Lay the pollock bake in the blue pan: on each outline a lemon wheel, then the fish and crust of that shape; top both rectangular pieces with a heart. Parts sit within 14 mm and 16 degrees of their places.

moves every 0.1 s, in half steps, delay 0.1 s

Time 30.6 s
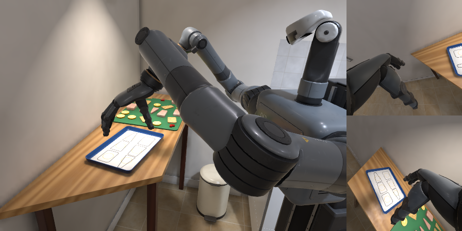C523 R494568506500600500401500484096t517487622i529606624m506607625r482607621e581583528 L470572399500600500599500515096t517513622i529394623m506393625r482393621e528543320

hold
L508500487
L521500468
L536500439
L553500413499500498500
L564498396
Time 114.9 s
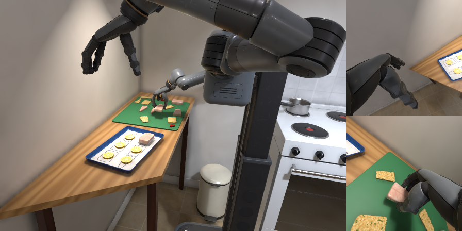C523 R482628583500600500405500530041t517517623i526575625m506574624r487542558e593562590 L461533401500600500599500484096t517513622i529394623m506393625r482393621e562511362

R441498381500502500500e420580483
R441500383500504500500e414580470
R441500383e408578459
R441500381498502501500e403572450
R441500383498504501500e402564440
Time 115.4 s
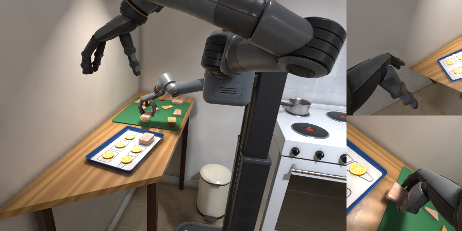C523 R466628552500600501406500534041t517517623i526575625m506574624r487542558e572583583 L461533401500600500599500484096t517513622i529394623m506393625r482393621e562511362

R441498383e403554431
R441498381500502500500e401544426
R443500382500504500500e404532423
R445504386e412522420
R447512393498502501500e421512423
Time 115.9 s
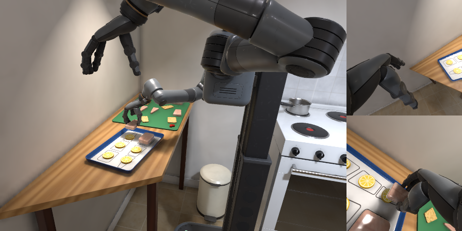C523 R450628520500600501407500537041t517517623i526575625m506574624r487542558e545597565 L461533401500600500599500484096t517513622i529394623m506393625r482393621e562511362

R457524409498502501500e440506434
R468536431e459502448
R482544460500502500500e479500469
R492544484
R499534498498500501500
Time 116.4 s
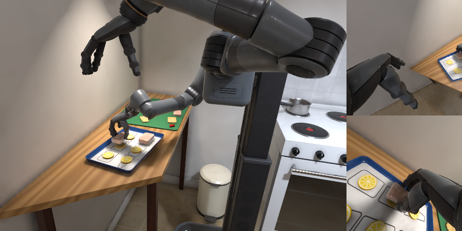C523 R440635498500600501408500539041t517517623i526575625m506574624r487542558e531598549 L461533401500600500599500484096t517513622i529394623m506393625r482393621e562511362

R501522502
R501508502
R501502502
hold
hold
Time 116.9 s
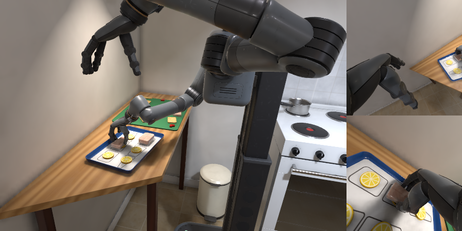C523 R439640498500600500408500539041t517517623i526575625m506574624r487542558e531599548 L461533401500600500599500484096t517513622i529394623m506393625r482393621e562511362

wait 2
Rt501505500i500497500m500498500
R500500500t500502500i500499500m500499500
R500498500t500499500i500501500m500501500
R500496500t500499500i500501500m500501500
R500494500t500498500i500502500m500502500
R500490500t500498500i500503500m500503500
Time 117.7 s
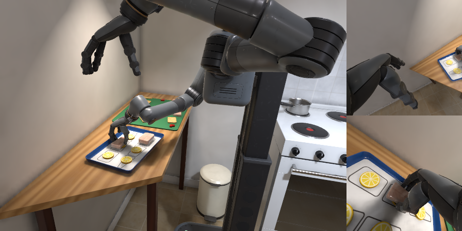C523 R439640498500600500408500539044t517515624i526577625m506575625r487542558e531599548 L461533401500600500599500484096t517513622i529394623m506393625r482393621e562511362

R500472500t500495500i501506500m500507500r500500501
R503454508500498500500t500492500i501509500m500510500r500499505
R518448540500488500500t500494500r500498506
R536454576500476500500r500499505
R550472605500466500500m500502500r500500504e571480609
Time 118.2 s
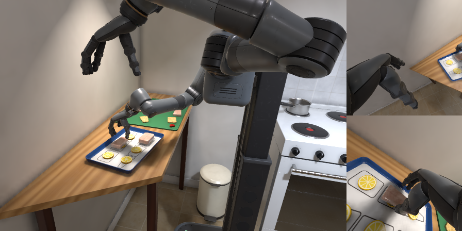C523 R441631501500600500407500536061t517508624i527585625m506585625r487541562e533598552 L461533401500600500599500484096t517513622i529394623m506393625r482393621e562511362

R555486619500462500500e585462621
R557496620500462500500r500500502e593446619
R557498620500462500500
R557500618500462500500
R557500618500462500500
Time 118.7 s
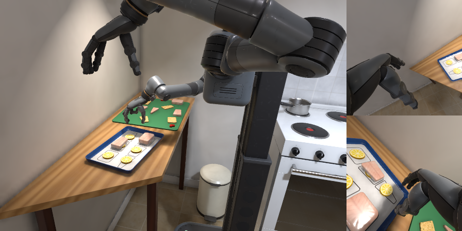C523 R456627532500600500400500502063t516507624i527587625m506586625r487541566e556587582 L461533401500600500599500484096t517513622i529394623m506393625r482393621e562511362

R557500618500462500500
R555500619500462500500
R555500619500462500500
R552500611500464500500
R540498586500472500500
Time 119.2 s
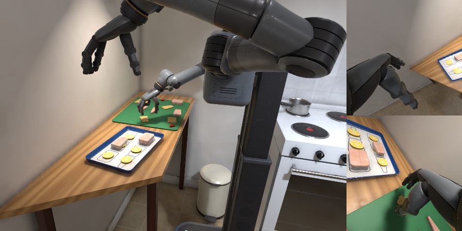C523 R471627563500600500406500466063t516507624i527587625m506587625r487540567e573551603 L461533401500600500599500484096t517513622i529394623m506393625r482393621e562511362

R525498555499482498500e458382512
R519500542499486498500
R517500545500488500500
R520502546502490499500
R522502547502488499500
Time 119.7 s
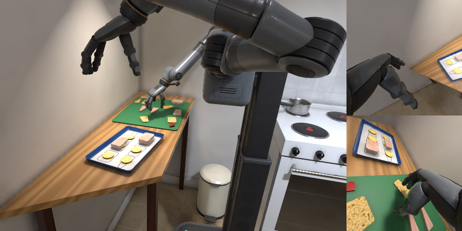C523 R478627580500600500414500449063t516507624i527587625m506587625r487540567e564520606 L461533401500600500599500484096t517513622i529394623m506393625r482393621e562511362

R526500552501484497500e508492497
R530498557499480498500e518506498
R534500562499478498500e521512499
R538500576500474500500e525522500
R548500598500468500500e530536501
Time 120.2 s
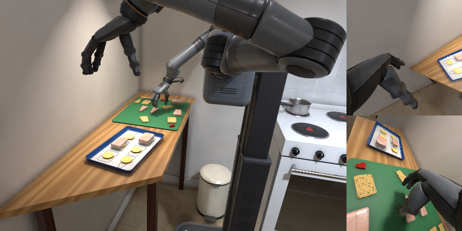C523 R485627594500600500423500436063t516507624i527587625m506587625r487540567e566518605 L461533401500600500599500484096t517513622i529394623m506393625r482393621e562511362

R555500612499464498500e530552501
R557500620499460498500e520566502
R557502620499460498500e503568501
R556504616501460497500e484568501
R554506609501462497500e468568500
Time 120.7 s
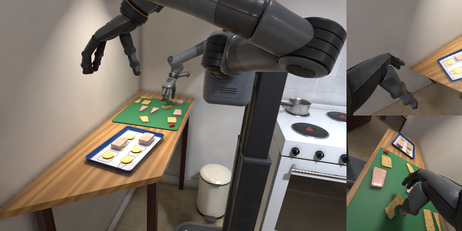C523 R499627623499600500448499415063t517507624i527587625m506587625r487540567e571532606 L461533401500600500599500484096t517513622i529394623m506393625r482393621e562511362

R547510594501468497500e454564501
R536512576501474497500
R526518559503480497500
R517518539503486497500
R508512518
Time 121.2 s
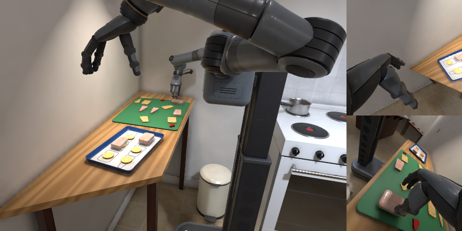C523 R511629647499600499472499404063t517507624i527587625m506587625r487540567e560548605 L461533401500600500599500484096t517513622i529394623m506393625r482393621e562511362

hold
hold
hold
R499520496500498500500
R499540492500496500500
